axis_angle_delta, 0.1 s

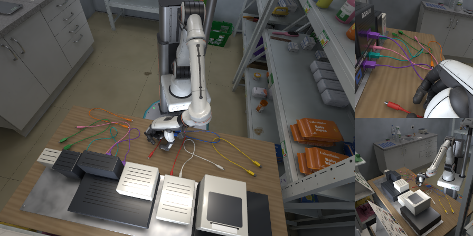R 497 -237 33, 30 -27 -92, -68 -73 -1, 9, tips 24 45 155, 25 89 156, 9 62 105, -14 57 94, -30 55 84. Base. Camera 866 -269 810, -54 18 -82, 23 97 5

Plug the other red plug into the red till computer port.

position: 0.3 -0.4 -0.1; rotation: 0.16 0.98 -0.10 0.1; gripper: 0.9; thumb: 0.0 0.0 0.0; index: 0.0 0.0 0.1; middle: -0.1 0.0 0.0; ring: 0.0 0.0 -0.1; little: 0.0 0.0 0.0
base: 0.0 0.0 0.0
